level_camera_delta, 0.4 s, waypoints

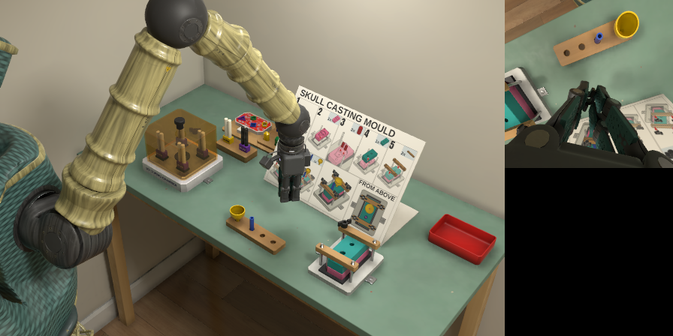R 97 1110 1352, 0 100 1, -18 -1 98, 13. Base. Camera 1230, 0 60 80, 100 0 0

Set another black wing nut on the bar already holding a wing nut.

R622478417499451500487 B500500500
